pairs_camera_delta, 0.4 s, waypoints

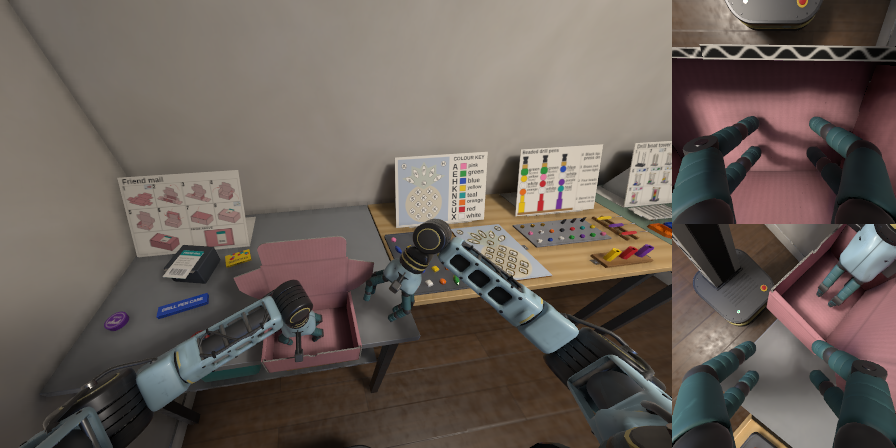R 119 202 574, -39 80 46, -76 -56 33, 57, tips 18 -37 131, 19 37 131, -19 37 131, -19 -37 131. L -95 307 631, -2 66 75, -99 9 -11, 51, tips 19 34 132, 19 -33 131, -19 -34 131, -19 34 131. Base. Camera 1445, 0 -76 -65

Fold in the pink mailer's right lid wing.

R: position x=+29 y=-33 z=+26 rotation rx=-12.8 ry=+13.6 rz=+27.5 grip=+1 thumb thumb_x=+0 thumb_y=+1 thumb_z=+0 index index_x=+0 index_y=+0 index_z=+0 middle middle_x=+0 middle_y=+0 middle_z=+0 ring ring_x=+0 ring_y=+0 ring_z=+0 | L: position x=-3 y=+12 z=+8 rotation rx=-0.1 ry=+0.1 rz=-0.3 grip=-1 thumb thumb_x=+1 thumb_y=+3 thumb_z=+0 index index_x=+0 index_y=+3 index_z=+1 middle middle_x=+0 middle_y=+0 middle_z=+0 ring ring_x=+0 ring_y=+1 ring_z=+0 | base forward=+0 left=+0 turn_left=+0.0
